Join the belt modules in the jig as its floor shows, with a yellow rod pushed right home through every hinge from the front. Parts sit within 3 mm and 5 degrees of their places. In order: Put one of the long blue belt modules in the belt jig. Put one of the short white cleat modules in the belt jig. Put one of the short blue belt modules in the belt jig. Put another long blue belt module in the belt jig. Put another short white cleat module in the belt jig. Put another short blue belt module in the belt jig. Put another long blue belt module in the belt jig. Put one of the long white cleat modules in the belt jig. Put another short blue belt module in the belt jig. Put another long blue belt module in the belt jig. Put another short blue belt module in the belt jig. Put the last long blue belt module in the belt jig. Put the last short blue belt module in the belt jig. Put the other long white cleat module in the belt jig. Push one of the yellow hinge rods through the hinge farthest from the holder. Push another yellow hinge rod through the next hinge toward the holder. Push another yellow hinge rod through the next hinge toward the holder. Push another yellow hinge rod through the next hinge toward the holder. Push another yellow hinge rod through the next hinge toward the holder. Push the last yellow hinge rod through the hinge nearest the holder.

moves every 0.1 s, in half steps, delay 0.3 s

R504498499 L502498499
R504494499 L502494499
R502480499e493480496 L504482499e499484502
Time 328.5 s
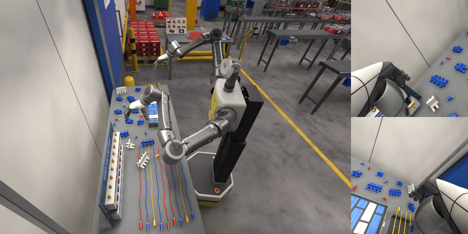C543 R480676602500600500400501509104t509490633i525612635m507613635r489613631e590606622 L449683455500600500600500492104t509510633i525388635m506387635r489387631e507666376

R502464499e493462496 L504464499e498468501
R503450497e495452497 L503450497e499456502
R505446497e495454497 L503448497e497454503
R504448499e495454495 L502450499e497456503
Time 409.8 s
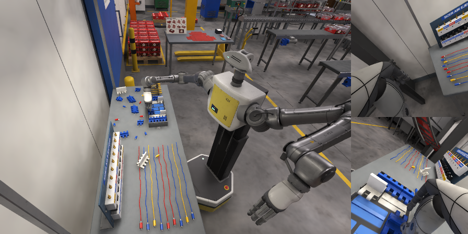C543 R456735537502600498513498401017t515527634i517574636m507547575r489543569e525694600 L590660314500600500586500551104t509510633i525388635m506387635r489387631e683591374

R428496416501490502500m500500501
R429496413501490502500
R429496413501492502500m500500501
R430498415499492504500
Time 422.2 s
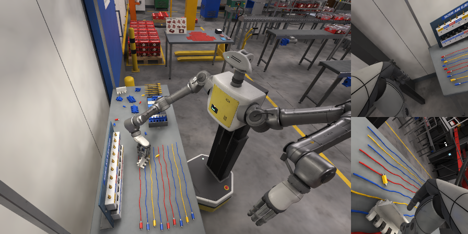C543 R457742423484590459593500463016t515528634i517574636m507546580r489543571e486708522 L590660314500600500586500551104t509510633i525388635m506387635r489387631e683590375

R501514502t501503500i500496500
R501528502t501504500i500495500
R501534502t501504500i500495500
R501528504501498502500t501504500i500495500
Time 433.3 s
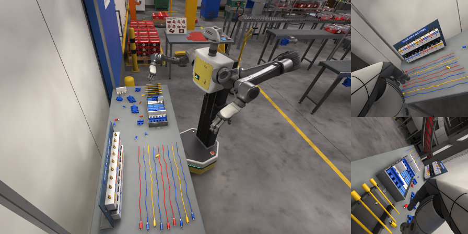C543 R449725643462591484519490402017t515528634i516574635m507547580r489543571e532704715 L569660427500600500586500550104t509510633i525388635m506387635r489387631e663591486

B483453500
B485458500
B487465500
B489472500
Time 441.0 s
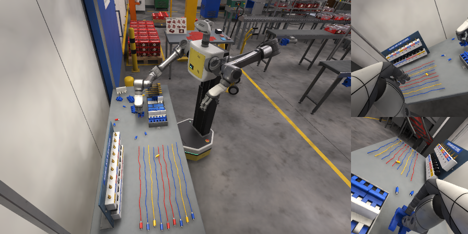C543 R444728524499600499504499400000t517540634i518559635m507548572r489545564e462697632 L563660465500600500586500551104t509510633i525388635m506387635r489387631e656591527

R581492571499494496500t502519493i502482492
R584498575499494496500t502519493i503481492m500501498r500501499
R585500577501494498500t502519493r500501499
R585502577501494498500t502519493
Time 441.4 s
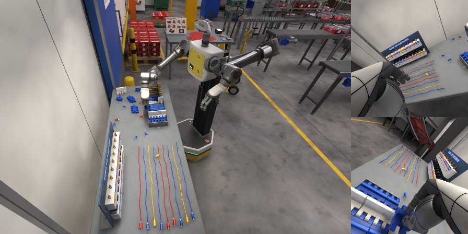C543 R458722537500600498507498400000t517541634i518559635m507548570r489546562e461704644 L563660465500600500586500551104t509510633i525388635m506387635r489387631e656591527

R582504573499494498500
R568510560499494498500i494482491
R549522545501494498500
R528538526t505519493i495481491r500500499
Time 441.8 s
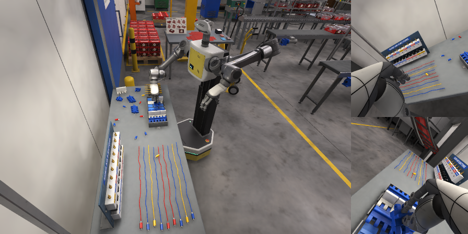C543 R476722552500600497511497401000t517541634i527557635m507549568r489547561e465713656 L563660465500600500586500550104t509510633i525388635m506387635r489387631e656591526

R511548511t505519492i497481491
R503550505t506520492i499481491
R503546503t506520492
R503526503t506519492
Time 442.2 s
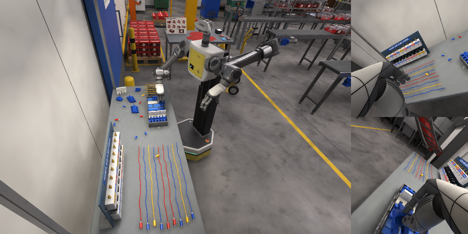C543 R482730558501600497514497401000t517541634i523558635m507549568r489547560e469718662 L563660465500600500586500551104t509510633i525388635m506387635r489387631e656591526

R501508504t506520493i503483493
Rt507520493
Rt506520493
Rt506519492
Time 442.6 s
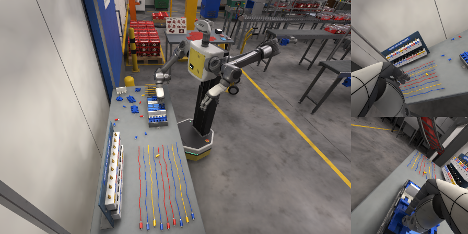C543 R483736558501600497514497401000t517540634i518559635m507549568r489547560e471720664 L563660465500600500586500551104t509510633i525388635m506387635r489387631e656591526

Rt506519492i503482492
Rt506519492
R501496504t506519493
Rt506519493
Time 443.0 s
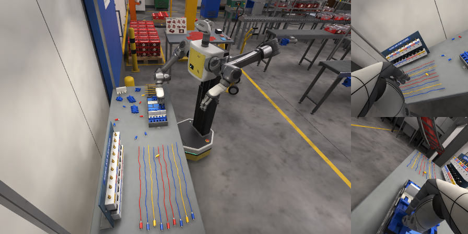C543 R483736558501600497514497401000t517541634i517559635m507549568r489547560e471720664 L563660465500600500586500551104t509510633i525388635m506387635r489387631e656591526

R501498504t506519493
Rt506519493
Rt506519493
R499500502t506519493
R497504503501496498500t506519493
R497508503t506519493
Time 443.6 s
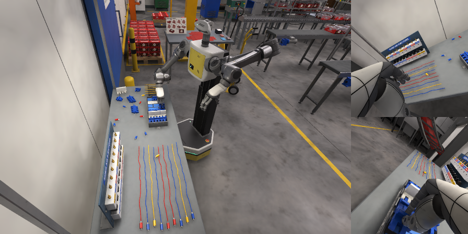C543 R483736558501600497514497401000t517541634i517559635m507549568r489547560e471720665 L563660465500600500586500551104t509510633i525388635m506387635r489387631e656591526

R499510504500498500500t506519493
R501512504t506519493
R503516503t506519493
R502518501t506519493
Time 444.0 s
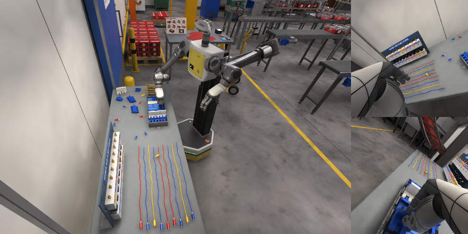C543 R482738558502600498515498401000t517541634i517559635m507549568r489547560e471720665 L563660465500600500586500551104t509510633i525388635m506387635r489387631e656591526

R501516502t506519493
R501510504t506519493
Rt506519493
Rt506519493
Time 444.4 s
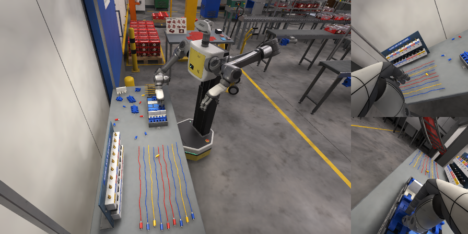C543 R482742558502600498515498401000t517541634i518559635m507549568r489547560e472721666 L563660465500600500586500551104t509510633i525388635m506387635r489387631e656591526

Rt506519493
Rt506519493
Rt503510497i501491497
R499498502t500501500i500499500
Rt500499500i500501500
R501498502
Rt500499499i500501499
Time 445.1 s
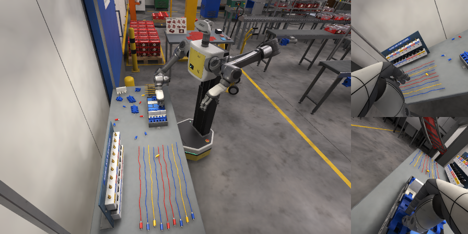C543 R482742558502600498515498401000t517540634i517560636m507549568r489547560e472722666 L563660465500600500586500551104t509510633i525388635m506387635r489387631e656591526

hold
R501488502t499496500i499505500m500500501r500500501
R501474502t499491500i499510500m500500502r500498505
R497466503500502500500t498490500i499511500m500497505r500497507
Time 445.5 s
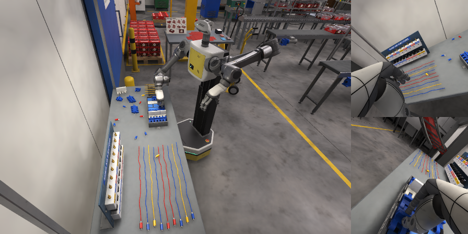C543 R482742558502600498515498401001t517538634i517561635m507549568r489547560e472722666 L563660465500600500586500551104t509510633i525388635m506387635r489387631e656591526

R489468505500508500500i499508500m500496506r500497507
R472476505500518500500m500499507r500499506
R456484506500528500500m500501505
R445492504500536500500m500501504
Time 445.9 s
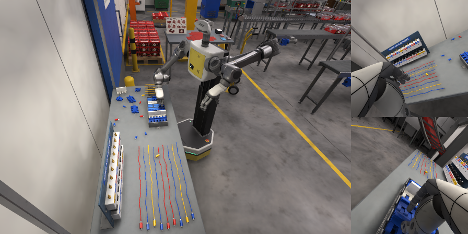C543 R481736558502600498513498401015t515528634i516572635m507546573r489543567e470720665 L563660465500600500586500551104t509510633i525388635m506387635r489387631e656591526

R443496505501538502500r500500501
R441498505501538502500m500501502
R443500505501538502500
R444500507500540500500
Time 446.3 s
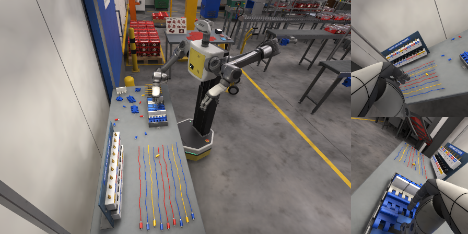C543 R470734559502600498489498401017t515527634i516574635m507546579r489543571e471720665 L563660465500600500586500551104t509510633i525388635m506387635r489387631e656591526

R444498507500540500500
R441498505501538502500
R441500505502538501500
R443500505502538501500
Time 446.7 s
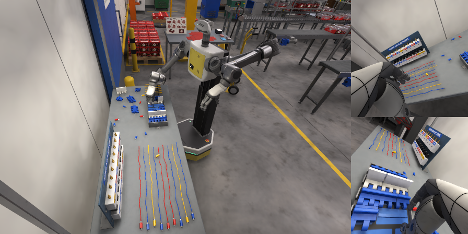C543 R458734560502600498461499408017t515527634i516574635m507547580r489543571e473722664 L563660465500600500586500551104t509510633i525388635m506387635r489387631e656591526

R443498505501538502500
R441498505501538502500
R442498507501538502500
R443498505501538502500
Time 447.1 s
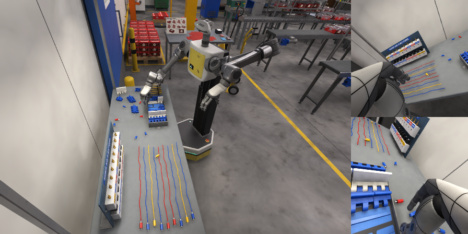C543 R445734560501600499437500422017t515527634i516574635m507547580r489543571e473721660 L563660465500600500586500551104t509510633i525388635m506387635r489387631e656591526

R443498505501540502500
R443500505501540502500
R443504505501538502500
R445516504500536500500
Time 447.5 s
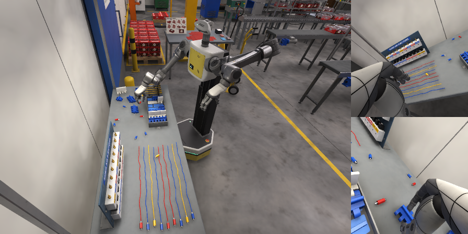C543 R433734561500600499418500443017t515527634i516574635m507547580r489543571e473720655 L563660465500600500586500551104t509510633i525388635m506387635r489387631e656591526

R453534504500530500500
R466546505501522502500
R485550504501512502500
R497540503
